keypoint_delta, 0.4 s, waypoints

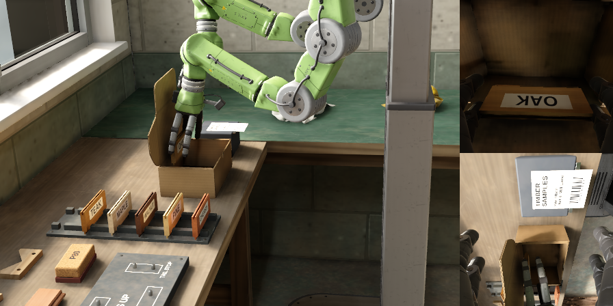R -92 530 2013, -5 97 -25, 98 0 -19, 126, tips 18 -74 147, 18 74 147, -18 74 147, -18 -74 147. L -150 630 1801, -20 98 4, -19 0 -98, 121, tips 18 68 146, 18 -68 146, -18 -70 146, -18 71 146. Base. Camera 745, -2 35 94, 100 5 0

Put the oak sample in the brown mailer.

R500500500r500500500 L493556503500500505498500496t500500500i500499501m500522505r500475505 B500500500
